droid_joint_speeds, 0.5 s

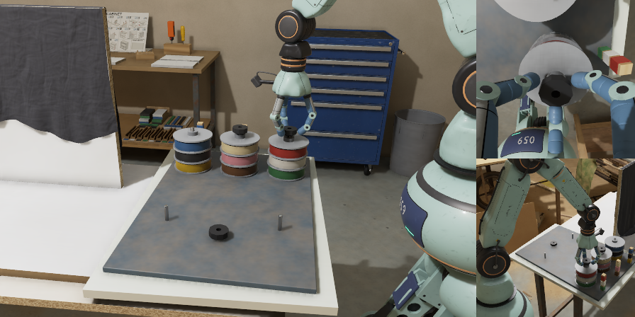R joints 26 17 122 4 36 103, 350 -178 192, -1 0 -100, -68 -73 0, 43, tips 0 -29 146, 26 14 146, -25 15 146. Torso joints 301. Base. Camera 411 840 554, 6 -91 -41, -100 -7 2

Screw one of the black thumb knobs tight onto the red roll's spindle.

[0.00, 0.00, 0.01, 0.01, -0.01, -2.26, 0.70, 0.000, 0.000, 0.000, 0.000, 0.000, 0.000, 0.000, 0.000, 0.000, 0.000, 0.000, 0.000, 0.000]
